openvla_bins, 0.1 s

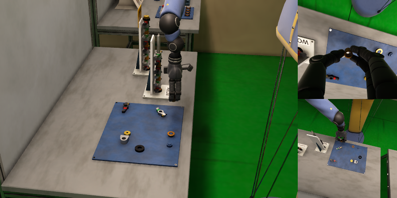R 117 -16 1812, 0 86 51, 7 50 -86, 14, tips 0 -19 176, 15 17 178, -15 18 178. Base. Camera 1022, 0 -86 -51

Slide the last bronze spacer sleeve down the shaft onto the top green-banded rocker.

126 110 126 128 128 128 1 128 128 128 128 128 128 128 128 128 128 128 128
